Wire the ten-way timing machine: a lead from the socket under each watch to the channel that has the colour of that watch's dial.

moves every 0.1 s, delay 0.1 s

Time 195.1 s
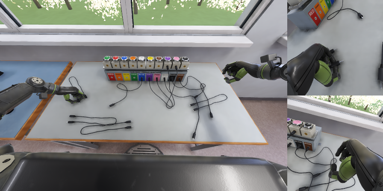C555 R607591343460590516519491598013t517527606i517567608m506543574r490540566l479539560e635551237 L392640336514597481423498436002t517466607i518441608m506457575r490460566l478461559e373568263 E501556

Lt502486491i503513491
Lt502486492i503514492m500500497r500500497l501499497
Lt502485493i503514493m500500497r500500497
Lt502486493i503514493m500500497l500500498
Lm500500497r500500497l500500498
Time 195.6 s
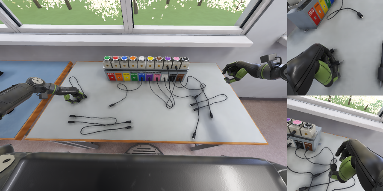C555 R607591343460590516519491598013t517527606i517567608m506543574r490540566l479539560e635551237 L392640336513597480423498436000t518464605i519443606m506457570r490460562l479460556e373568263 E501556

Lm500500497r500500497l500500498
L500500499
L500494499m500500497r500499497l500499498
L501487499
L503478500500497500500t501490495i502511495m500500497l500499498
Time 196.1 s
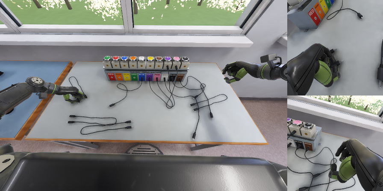C555 R607591343460590516519491598013t517527606i517567608m506543574r490540566l479539560e636551236 L392639336513597480423497437000t518464605i519443607m506457566r491459558l479460553e373568262 E501556

L507474501499494501500t500494497i501506497r499499498l500499498
L512476502499490501500t500495498m500499498
L518481504498487501500l500499499
L522487505498484502500t501494497m500498499r500498499
L524492506497481503500
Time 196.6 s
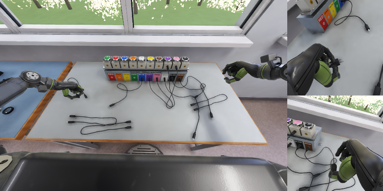C555 R607591343460590516519491598013t517527606i517567608m506543574r490540566l479539560e636551237 L399628338515597480434495425001t517465606i518443607m506456563r490458556l478458551e371563258 E501556

L524495506497480502500
L524495506497481502500t502492496i502508495
L525495505496480502500t501493497i501507496
L526496506496480501500t501494498i501506497
L525496506497480501500t501492497i501508496
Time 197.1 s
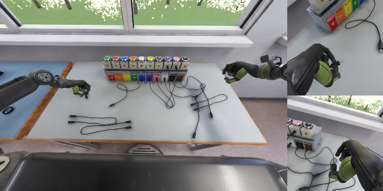C555 R607591343460590516519491598013t517527606i517567608m506543574r490540566l479539560e636551236 L410626340517596480462488408001t518465606i519443607m506455562r490457556l478458551e370561258 E501556

L525496506496480501500t501493497i501507496
L525496506496480501500
L524497506496480500500t501491496i502508495
L524498506496480500500t501490495i502510494
L525498506496481500500i502509495e509506521
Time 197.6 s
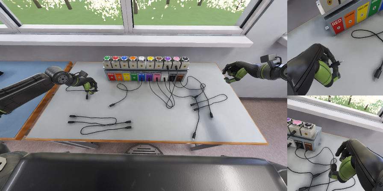C555 R607591343460590516519491598013t517527606i517567608m506544574r490540566l479539560e635551236 L425624345524595480500480402001t518465606i519443607m506455562r490457556l478458551e372564264 E501556

L526498505496481500500t501494498i501506497
L525498506496480500500
L525499506496480499500
L525499506497480499500t501494497
L525499505497480498500
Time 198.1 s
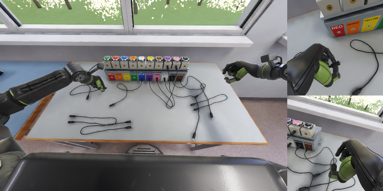C555 R607591343460590516519491598013t517527606i517567608m506543574r490540566l479539560e635551236 L439624348531593483534472410002t518465606i519443607m506455562r490457556l478458551e379568276 E501556

L525499505496481498500
L524500506496481498500
L525501506497480498500
L525501505497480498500
L525501505497481498500
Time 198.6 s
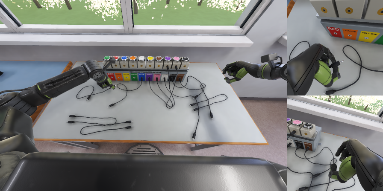C555 R607591343460590516519491598013t517527606i517567608m506543574r490540566l479539560e635551236 L453624352540591490563465430002t518465606i519443607m506455562r490457556l478458551e389574288 E501556

L525501505498481497500
L526502505498481497500
L526503505498481497500e527507518
L525503505498481497500e527506516
L525503505498480496500e527507514
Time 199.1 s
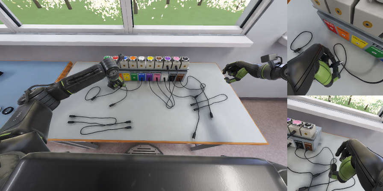C555 R607591343460590516519491598013t517527606i517567608m506543574r490540566l479539560e635551236 L468625355546589502581459458002t518465606i519443607m506455562r490457556l478458551e402579298 E501556

L526503505499480496500
L525504506499481496500
L524504507499482496500
L521505508499484497500
L517505509500488498500
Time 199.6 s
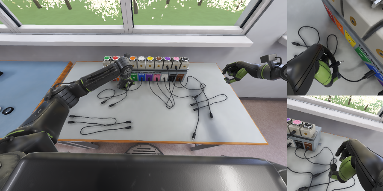C555 R607591343460590516519491598013t517527606i517567608m506543574r490540566l479539560e635551236 L482628359550585516587452489002t518465606i519443607m506455562r490457556l478458551e417584304 E501556

L510504509501492498500
L504503508501496499500
hold
L499499501500500500500
hold
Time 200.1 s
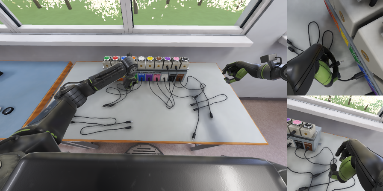C555 R607591343460590516519491598013t517527606i517567608m506543574r490540566l479539560e635551236 L486630364549585521587450498002t518465606i519443607m506455562r490457556l478458551e424585306 E501556

hold
L499499501500499500500
L499499505500498500500
L499499509500497500500
L499500510499497499500
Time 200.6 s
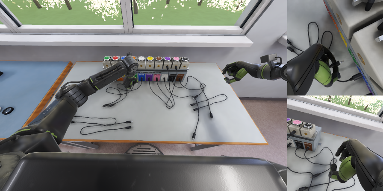C555 R607591343460590516519491598013t517527606i517567608m506543574r490540566l479539560e635551236 L486630365549585522587450500002t518465606i519443607m506455562r490457556l478458551e425585307 E501556

L499500510499497499500
L499499510500498500500
L499499508
L499499506
L499499505
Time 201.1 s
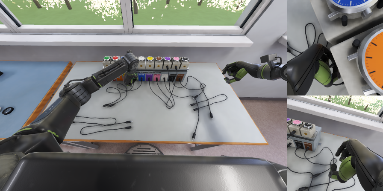C555 R607591343460590516519491598013t517527606i517567608m506543574r490540566l479539560e635551236 L486630371548585523587450503002t518465606i519443607m506455562r490457556l478458551e429584308 E501556

L499498505
L499498504
L499499502
Lt502492496i502508495
L499499501t502491496i502510494
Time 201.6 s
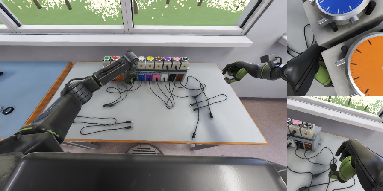C555 R607591343460590516519491598013t517527606i517567608m506543574r490540566l479539560e635551236 L486630373548585523587450503001t517465606i519443607m506455562r490457556l478458551e431583309 E501556

Lt502489495i502511493
Lt502488494i502512492
Lt503483491i503516490
L499499503t504477485i505521484
L499498504i505522483
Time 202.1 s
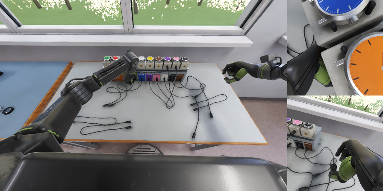C555 R607591343460590516519491598013t517527606i517567608m506543574r490540566l479539560e635551236 L486630373548585523587450503000t517464605i519443607m506455562r490457556l478458551e431583309 E501556

L499498505t505476485i505523483
hold
hold
hold
hold
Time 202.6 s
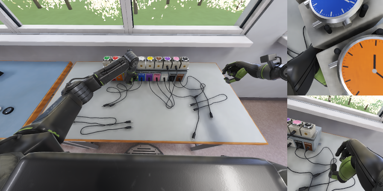C555 R607591343460590516519491598013t517527606i517567608m506543574r490540566l479539560e635551236 L486630374548585523587450503000t517463605i519443607m506455562r490457556l478458551e432583310 E501556

L499498503500499500500
L499498505499497500500
L499498506499496500500
L499499506499497500500
L499499506499497500500
L499498506498497500500
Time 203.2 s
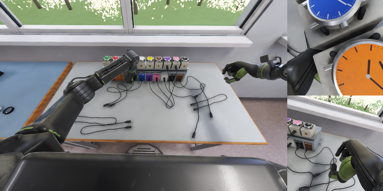C555 R607591343460590516519491598013t517527606i517567608m506543574r490540566l479539560e635551237 L486630376547585523586450508000t516463605i518443607m506455562r490457556l478458551e434582311 E501556

L499498507499497500500
L498499507
L498499507t505477484
hold
hold
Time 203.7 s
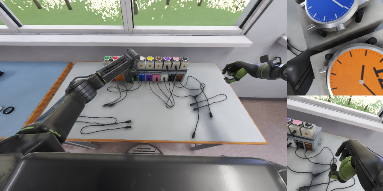C555 R607591343460590516519491598013t517527606i517567608m506543574r490540566l479539560e635551237 L486630376546586523586451512000t515463605i518442607m506455562r490457556l478458551e435582312 E501556

hold
hold
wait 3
L499499507500499499500
L499499507499498499500
L499498507498497500500
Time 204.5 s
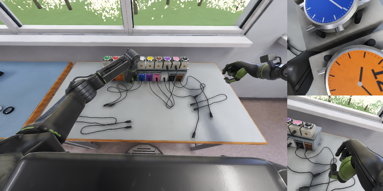C555 R607591343460590516519491598013t517527606i517567608m506543574r490540566l479539560e635551237 L486630376546586523586451513000t514463605i518442607m506455562r490457556l478458551e436582312 E501556

L500498507498496500500
L500499507498496500500
L500499507498496500500
L500499507498497500500
L500499506
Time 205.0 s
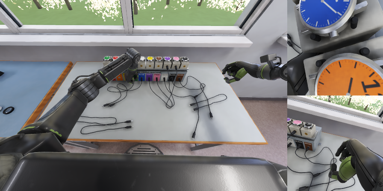C555 R607591343460590516519491598013t517527606i517567608m506543574r490540566l479539560e635551237 L486631377544587523585451521000t513462605i518442607m506455562r490457556l478458551e439580313 E501556

L500498505
L500498505
L500498506
hold
hold
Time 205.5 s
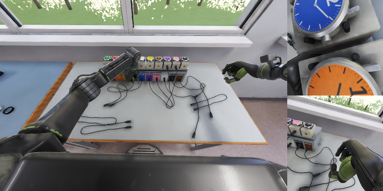C555 R607591343460590516519491598013t517527606i517567608m506543574r490540566l479539560e635551237 L486631377544587522585452522000t513462605i518442607m506455562r490457556l478458551e440580313 E501556

hold
L499499507
hold
L500498508
hold
hold
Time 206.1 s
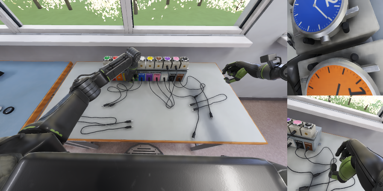C555 R607591343460590516519491598013t517527606i517567608m506543574r490540566l479539560e635551237 L486631378544587522585452523000t512462605i518442607m506455562r490457556l478458551e441580313 E501556

hold
R496500497500498500500 L499498503t505488493i503514492
R493500490500496500500 L499498498t501500500i500501500
R487500480499494500500 L499498498t500502500i500498500
R481500471499491500500 L499498498t500504501i500496500
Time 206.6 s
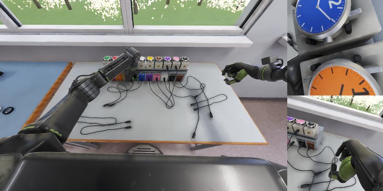C555 R605591340459590515516491598013t517527606i517567608m506544574r490540566l479539560e635552235 L486630377544587522585452522000t512463605i518441608m506455562r490457556l478458551e439580312 E501556

R477501461499487500500 L498497496501502500500t501508501i499493500m500501503r500501502l500501501
R474502456499485500500 L497494494503504500500t504510502i499493500m500502507r500504504l501502505
R472504455498484500500e495513476 L494489490504507500500t504506501i499495500m500502507r500501505l500501503
R472506456498483500500e495511477 L492485487505510500500m500501507r500501503l501502506
R474508459498482501500e495508479 L491481487506514501500t502500500i500501500m500500505r500499505
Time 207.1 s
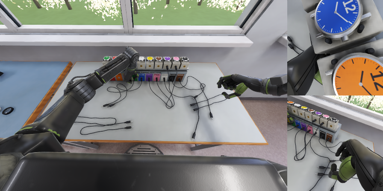C555 R592593319458591502491493599013t517527606i517567608m506544574r490540566l479539560e633557221 L484627374546586523586451513013t516473607i517433608m506457569r490459560l478460554e434581311 E501556

R476511461498482500500e495506482 L492478487506516503500i500501500m500500504
R477512465498481500500e496507488 L492475491505517505500l500500502
R479515467498481500500e497505491 L492476495504517506500r500500502
R481516470498482500500e498502494 L490475497504517506500l500500501
R483519473498482499500 L488476496504517506500r500501501
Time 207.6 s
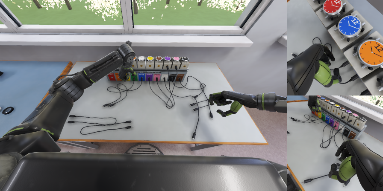C555 R581600299460591485458496591013t517527606i517567608m506544574r490540566l479539560e631561213 L481615369545587518589458482013t517473606i517434608m506457574r490459565l478461559e423578310 E501556

R484520477499482499500 L484477495504517506500r500501501
R486522479499482499500 L481478494505517506500
R488524483499482499500 L478479493506517505500
R490527486499482499500 L475481492506517504500
R492529490499483499500 L472483492506517504500
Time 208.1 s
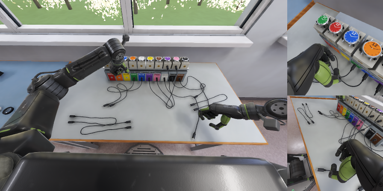C555 R574613288469591471430499572013t517527606i517567608m506544574r490540566l479539560e632559215 L471604367540591513582471451012t517473606i517434608m506457574r490460566l478461559e412572307 E501556

R494531492499484499500e508485533 L469484491506517504500
R496530495499487499500e506486535 L465484490506517504500e462488475
R497528497499490499500e504491531 L462485488507516504500e460488469
R498521498500494499500 L458487487507516503500e459490462
R499513498 L456489486507517502500e460490456
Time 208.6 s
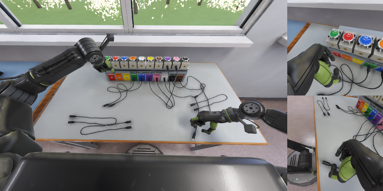C555 R572630284479590463415502553013t517527606i517567608m506544574r490540566l479539560e635553231 L453596361536592512565485425012t517473606i517434608m506457574r490460566l478461559e392566294 E501556

R499506499 L453490485507517502500e461487450
R499501499 L450491485508516502500
L448493485508516501500
L448495485507516500500
L448496485506515500500
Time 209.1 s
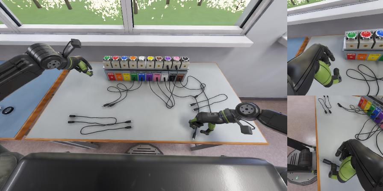C555 R572632285480591463415502552013t517527606i517567608m506544574r490540566l479539560e636553235 L427592354537592514539498408012t517473606i517434608m506457574r490460566l478461559e373559267 E501556

L449496485507513500500
L453497486507512500500
L460498488505510500500
L472498492503507500500
L483499495502505500500
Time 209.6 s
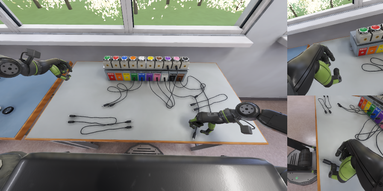C555 R572632285480591463415502552013t517527606i517567608m506544574r490540566l479539560e636553235 L403591348540590515519508402012t517473606i517434608m506457574r490460566l478461559e367549244 E501556

L492500497
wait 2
L501499500
hold
R501500500
R501500501 L501499500
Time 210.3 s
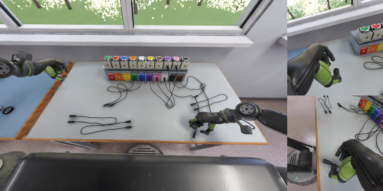C555 R572632285480591463415502552013t517527606i517567608m506544574r490540566l479539560e636553235 L400591347541590515515509402012t517473606i517434608m506457574r490460566l478461559e367547241 E501556

hold
L501499500
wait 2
R500500499
R500500498
R499501497
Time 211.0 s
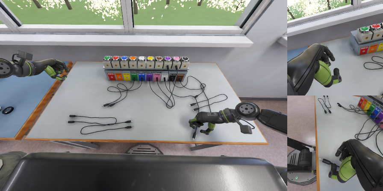C555 R572632285480591463415502552013t517527606i517567608m506544574r490540566l479539560e636553235 L400591347541590515515509402012t517473606i517434608m506457574r490460566l478461559e367548241 E501556

R499502496
R499502495
R499502495
R498502495
R498502496e501498500
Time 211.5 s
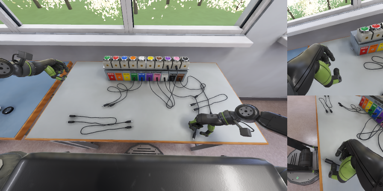C555 R572633283480591463415502552013t517527606i517567608m506544574r490540566l479539560e636553234 L400591347541590515515509402012t517473606i517434608m506457574r490460566l478461559e367548241 E501556

R499503496e501498500
R499503495501500501500e501498500
R498502495
R498502496
R499503496
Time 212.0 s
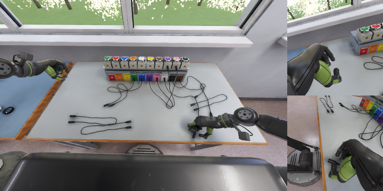C555 R571635281479591464415501552013t517527606i517567608m506544574r490540566l479539560e636553234 L400591347541590515515509402012t517473606i517434608m506457574r490460566l478461559e367548241 E501556

R499503496500501500500
R499503497
R500504499
R501505500
R500505500
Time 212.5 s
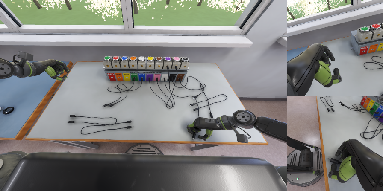C555 R570637279479591464415501553013t517527606i517567608m506544574r490540566l479539560e636553234 L400591347541590515515509402012t517473606i517434608m506457574r490460566l478461559e367548241 E501556

R500505500
R500505499
R501505499
R501505500
R500504500
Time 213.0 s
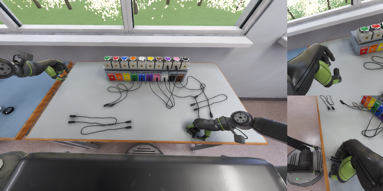C555 R570640279478591464415501553013t517527606i517567607m506543574r490540566l479539560e636553236 L400591347541590515515509402012t517473606i517434608m506457574r490460566l478461559e367548241 E501556

R500499499
hold
hold
R501500500
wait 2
R500500500t500505500i500495500
R500501500
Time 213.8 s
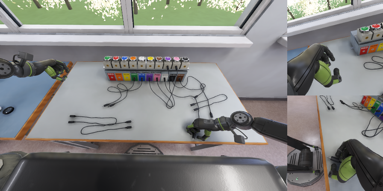C555 R570640279479591464415501553013t517527606i517567607m506544574r490540566l479539560e636553236 L400591347541590515515509402012t517473606i517434608m506457574r490460566l478461559e367548241 E501556

hold
Ri500495500
hold
Rt500502500i500496500
Rt500503500i500496500
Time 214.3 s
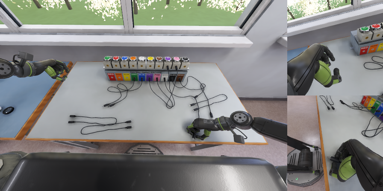C555 R570640280479591464415501553005t517532606i518560607m506543574r490540566l479539560e636553237 L400591347541590515515509402012t517473606i517434608m506457574r490460566l478461559e367548241 E501556

Ri500496500
Rt500499500i500500501
Rt501504497i501495497m500500499r500500499l500500499
Rt501511494i502490494m500500497r500500497l500500497
R501501499t502516492i503486491
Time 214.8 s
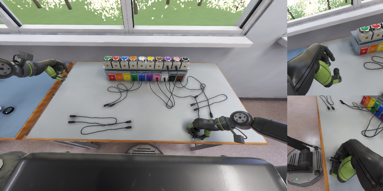C555 R570641280479591464415501553002t518534605i519558607m506543574r490540566l479539559e636553237 L400591347541590515515509402012t517473606i517434608m506457574r490460566l478461559e367548241 E501556

Rt501510495i502490495m500500497r500500497l501500497
Rt501508497i502492497m500500497r500500497l501501497
Rt501510496i502490496m500500497
Rt501512494i502488494m500500497r500500497l500500498
R500499499t502514493i502486492m500500497r500501497l500500498
